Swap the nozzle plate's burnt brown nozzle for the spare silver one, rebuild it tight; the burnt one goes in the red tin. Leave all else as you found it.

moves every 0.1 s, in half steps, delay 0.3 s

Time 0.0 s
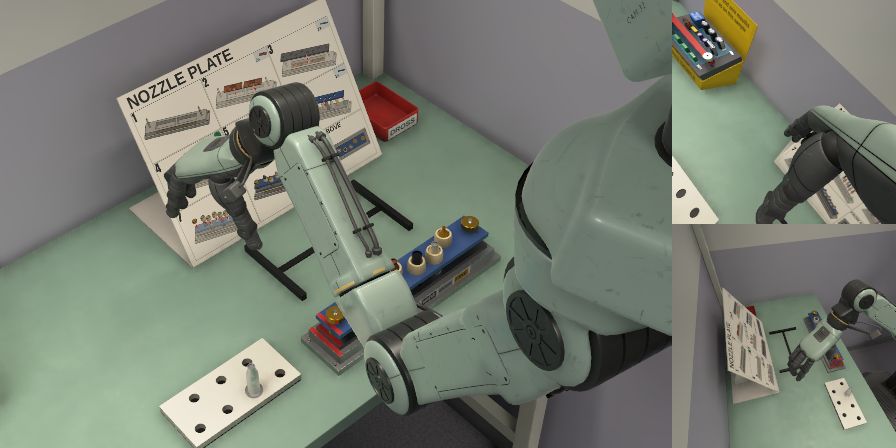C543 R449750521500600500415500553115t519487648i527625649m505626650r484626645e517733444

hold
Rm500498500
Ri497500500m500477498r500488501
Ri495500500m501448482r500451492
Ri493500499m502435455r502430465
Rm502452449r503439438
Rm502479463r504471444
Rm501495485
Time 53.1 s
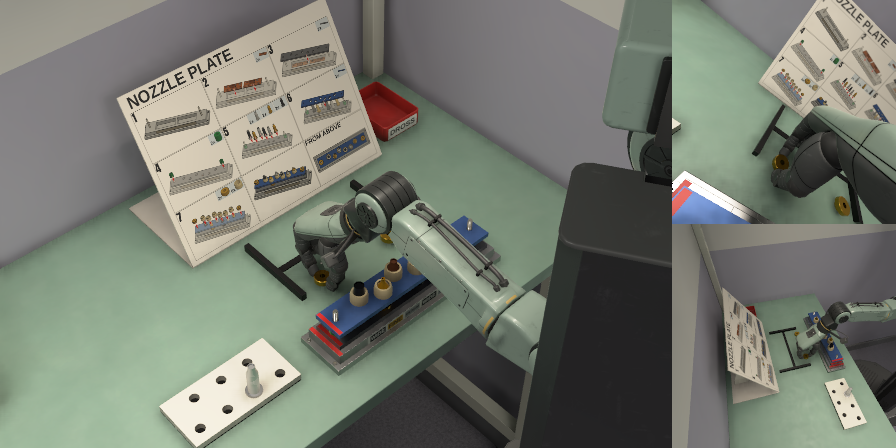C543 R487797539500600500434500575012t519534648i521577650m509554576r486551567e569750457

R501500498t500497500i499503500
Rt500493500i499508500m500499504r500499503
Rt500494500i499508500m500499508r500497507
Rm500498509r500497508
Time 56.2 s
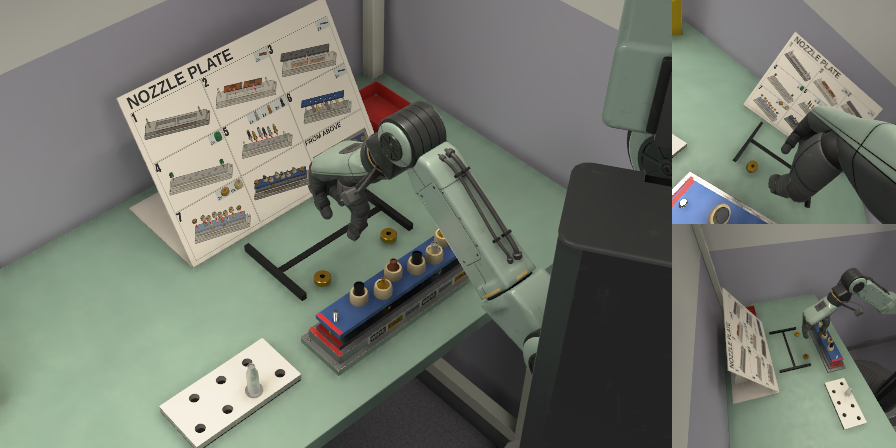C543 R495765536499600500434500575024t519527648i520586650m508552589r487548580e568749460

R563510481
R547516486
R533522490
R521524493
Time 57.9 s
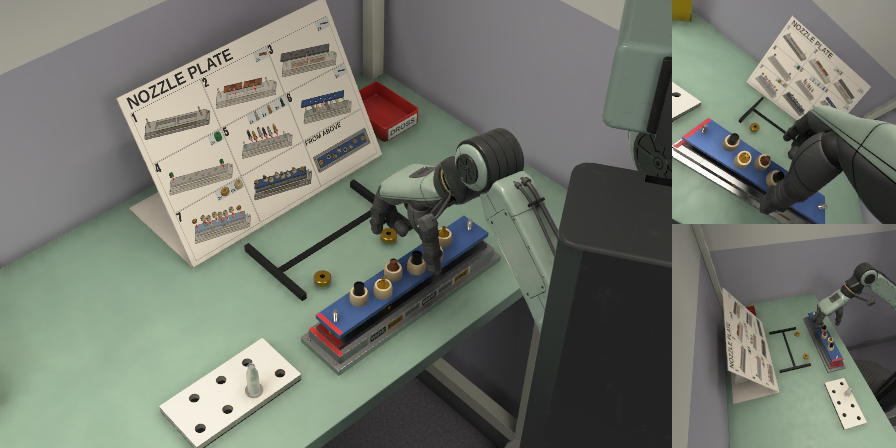C543 R519770529500600500434500575093t519495650i526619651m505594647r487548580e581752444

Rm500503500
hold
R500502500t500507502i500498501m500498500
R500512500t500511502i500495501m500495500
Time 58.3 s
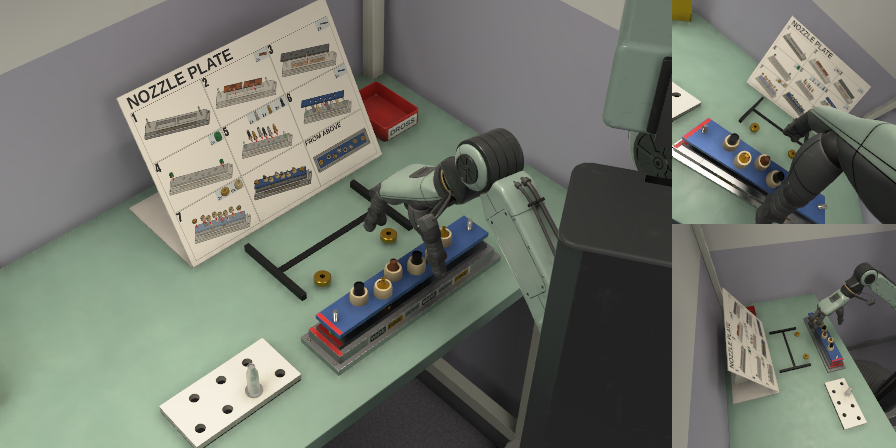C543 R519770529500600500434500575115t520487647i531626649m508625650r487548580e581752444

R500526500t500513501i500492501m500492500
R500542500t500512500i500490500m500490500
R500554500t500509500i500490500m500489500
R500548500t500509500i500490500m500489500
R500538500t500506500i500490500m500489500
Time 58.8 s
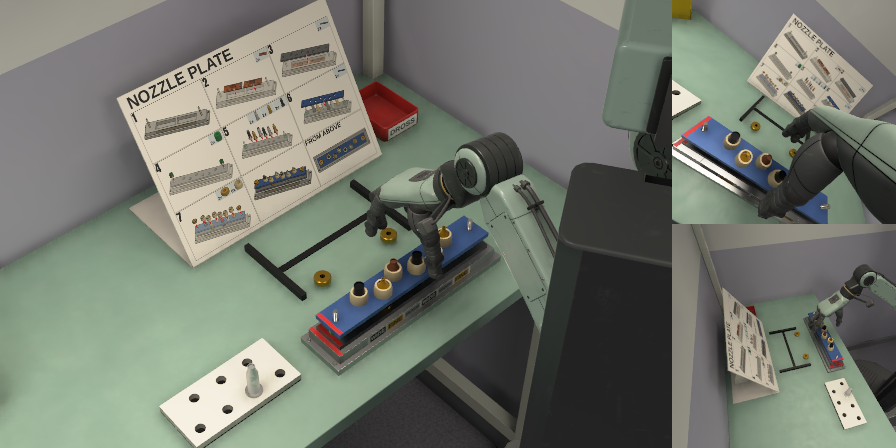C543 R519773530500600500434500575104t520497649i531620650m508621650r487548580e582752443

R500528500t500505500i500490500m500490500
R500518500t500512499i500497500m500496499r500500499
R500508500t500499500m500499500r500500501
Rt500499500i500499500m500499500
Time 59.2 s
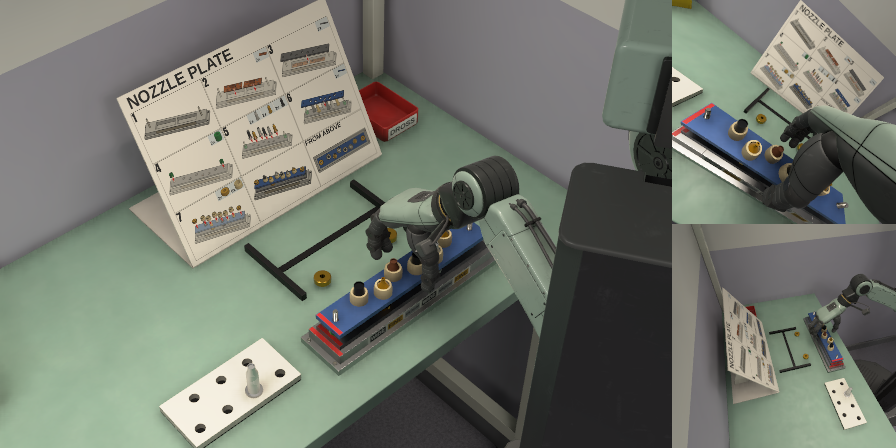C543 R519783530500600499434500575079t520509649i531607650m508607650r487548580e584752440

Rt500496500r500500501
Rt500502500i500500499
Rt500506500i500498500m500496500
Rt500509500i500495500m500493500
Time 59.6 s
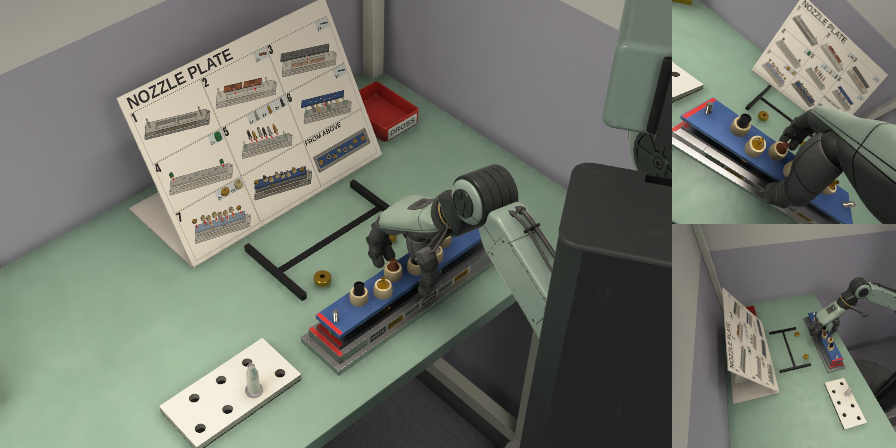C543 R519786530500600500434500575072t520512649i531603650m508603650r487548580e584752439

Rt500511500i500491500m500490500
Rt500510500i500489500m500489500
Rt500499500i500489500m500489500
Rt500499500i500498500m501500500
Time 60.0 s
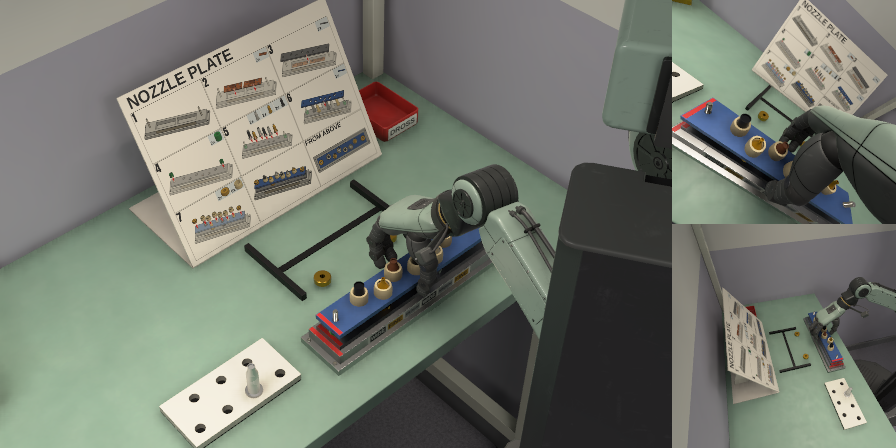C543 R519786530500600500434500575060t520518649i530598650m508597650r487548580e584752439

Rt501518497i499494499m500492498r500500498
Rt503539489i499487497m500486494r500500496
Rt505551482i498479495m499478492
Rt505548483r500500496
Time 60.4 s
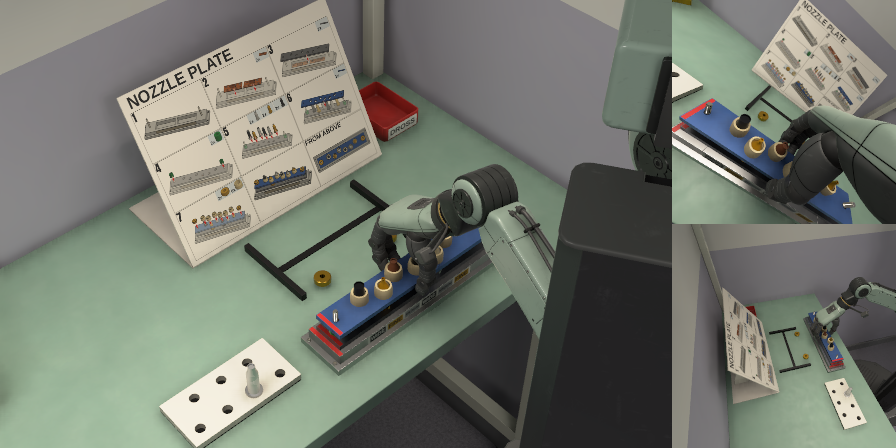C543 R519786530500600500434500575052t520519649i531590650m508590650r487548580e584752439

R499490502t505549482i498475494m499473491r500500497
R499480502r500500497
R499470502r500500497
R500466500
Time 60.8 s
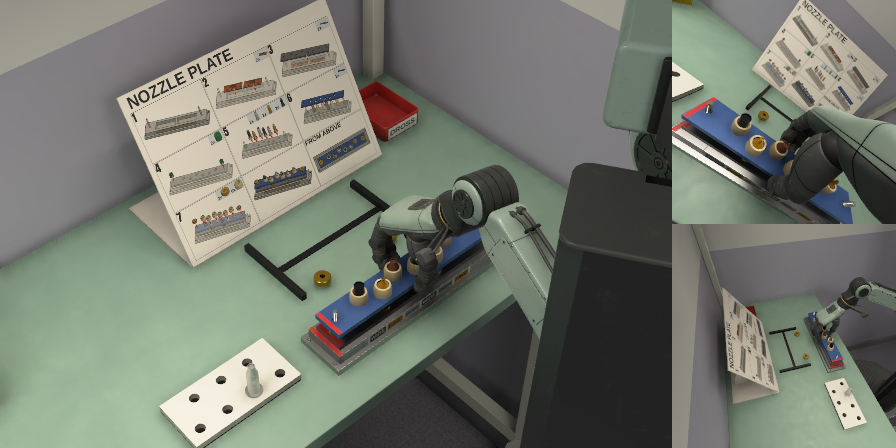C543 R519786529500600500434500575047t520524649i530590650m508590650r487548575e584752439

R500464500t504547483i498477494m498476491r500501497
R500464500t504545485i498479495m498477492r500501497
R500462500t504543485i498480495m498478492r500501497
R500460500t504542486r500501498
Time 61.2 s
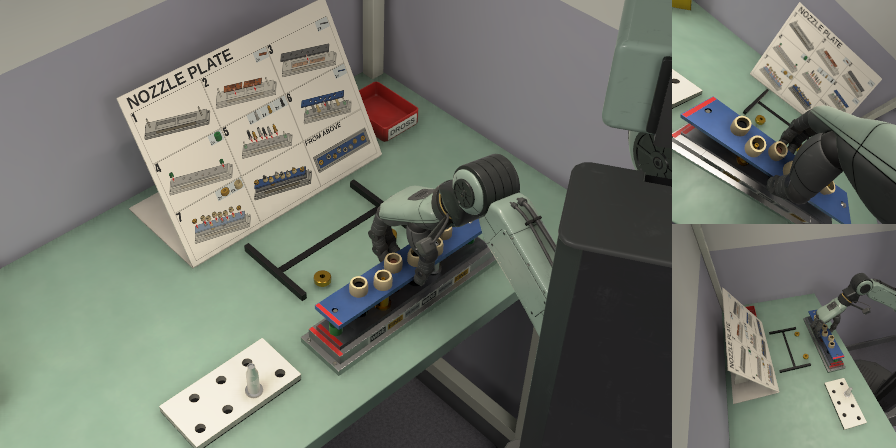C543 R519781530500600500434500575047t520523649i531589650m509589650r487548572e584752440

R500468500r500501498
R501478498
R501488498r500502499
hold
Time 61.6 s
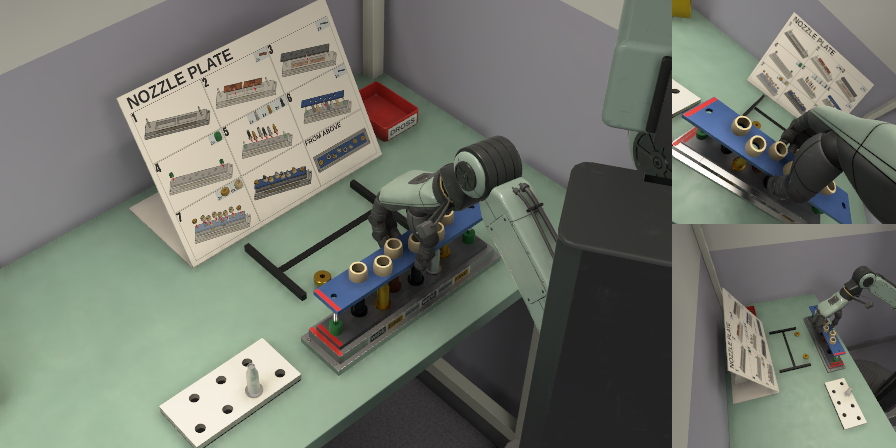C543 R519773530500600500434500575047t520523649i531590650m508589650r487550569e582752443

hold
R490496510
R480496522
R466496540
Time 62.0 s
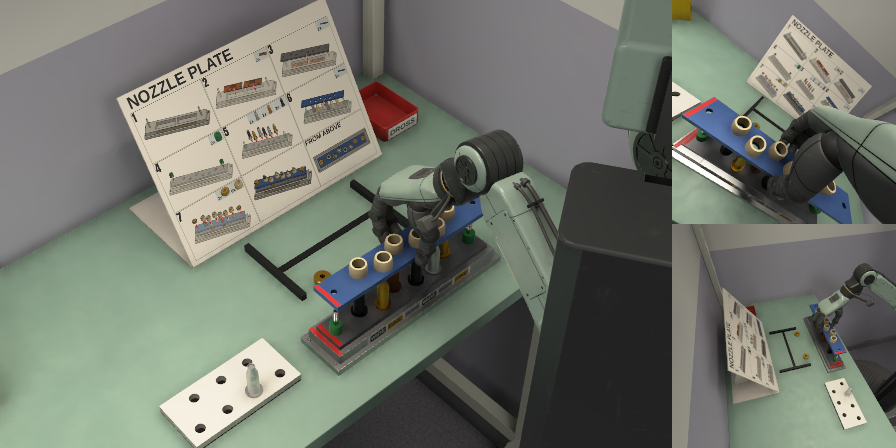C543 R519771530500600500434500575047t520523649i531590650m507589650r487552567e581752444

R455498554
R446500562
R445504564501498498500
R445508564
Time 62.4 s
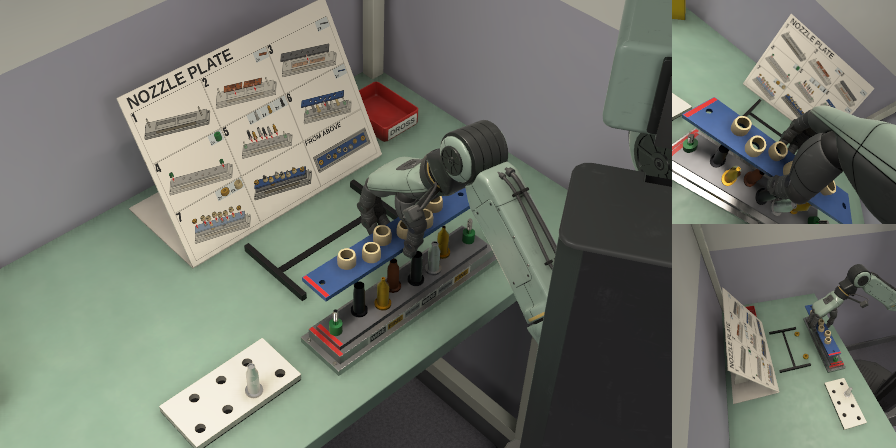C543 R513771536500600499434500575047t520523649i531590650m507589650r487552567e578751449

R446512562
R453514554
R459514546
R466518537
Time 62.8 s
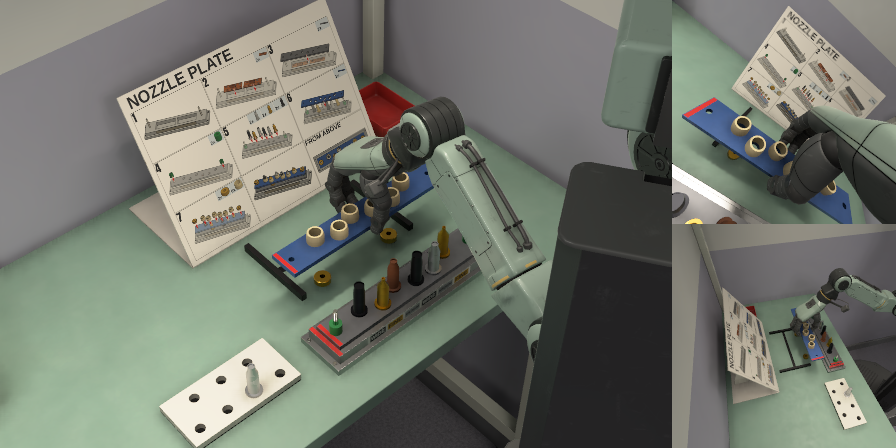C543 R501773550501600499433502574047t520523649i531590650m507589650r487552567e569749463

R474524530
R481532521
R488538516
R493546509
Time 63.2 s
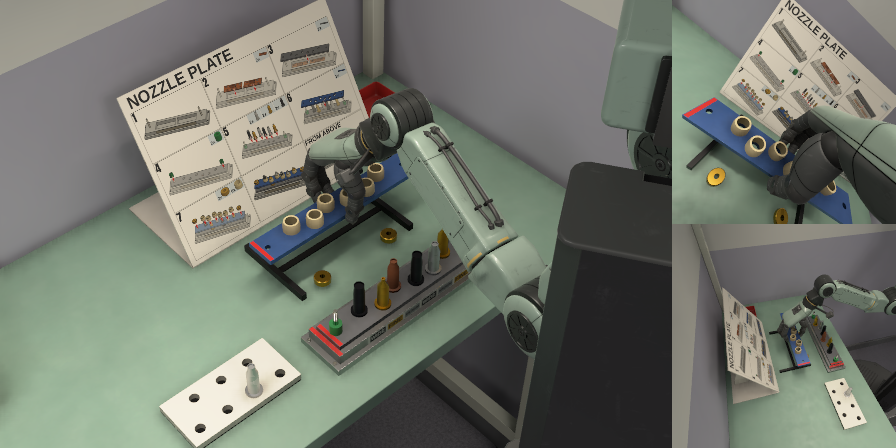C543 R492778560501600499433502574047t520523649i531590650m507589650r487552567e562745472

R496548505
R500542500
R501532498502498501500
R501522498
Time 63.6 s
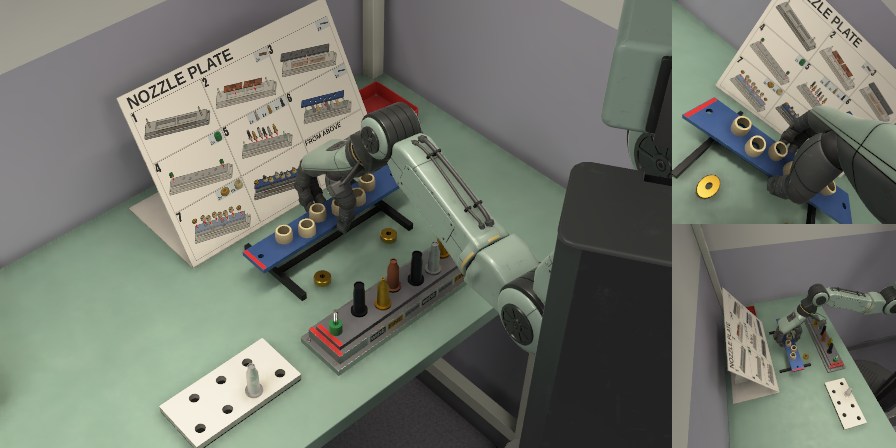C543 R489788563501600499433501574047t520523649i531590650m507589650r487552567e560744475

R501518498t502533491i499485497m500483495
Rt500511498i500495499m500494498
R501500498t500499500i500501500m499500500
Rm500501500
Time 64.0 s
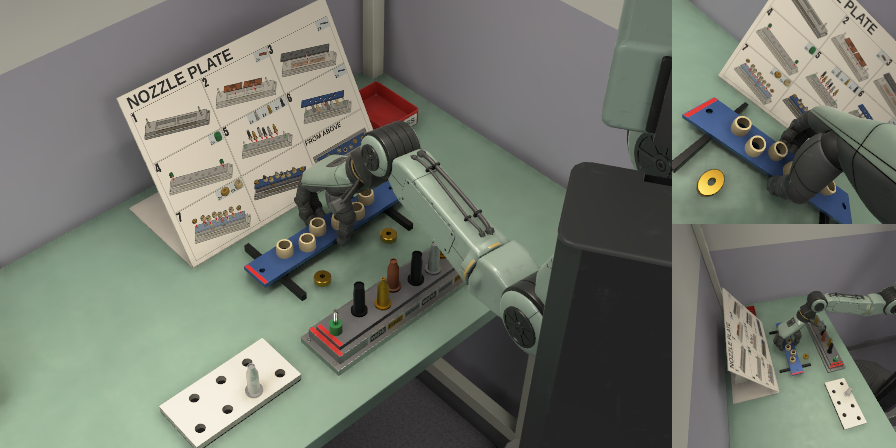C543 R489795564501600500433501574047t520523649i531590650m507589650r487552567e561745474

Ri500501500
Rt500500499i500501500m500501500
Rt500498500i500503500m500502500
Rt500493500i500507500m500506500r500498503
Rt500491500i500509500m500509499r500497507
